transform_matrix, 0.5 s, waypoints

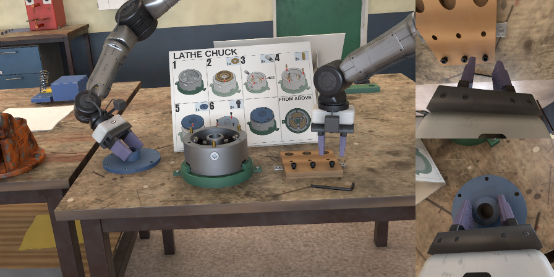R 455 -379 36, -7 74 -67, 100 9 0, 48. L 335 142 66, 0 -1 -100, -22 97 -1, 36. Base. Camera 1381 438 499, -80 -49 -34, -50 86 -7
right matrix: -0.063 0.996 -0.069 0.455 0.665 0.094 0.741 -0.379 0.744 0.001 -0.668 0.036; gripper: 0.048
left matrix: -0.975 -0.222 0.004 0.335 -0.222 0.975 -0.007 0.142 -0.002 -0.007 -1.000 0.066; gripper: 0.036
base: 0.000 0.000 0.000

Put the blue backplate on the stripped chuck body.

right matrix: -0.065 0.995 -0.070 0.453 0.667 0.096 0.739 -0.363 0.743 0.001 -0.670 0.182; gripper: 0.038
left matrix: -0.975 -0.223 0.005 0.334 -0.223 0.975 -0.005 0.143 -0.004 -0.006 -1.000 0.065
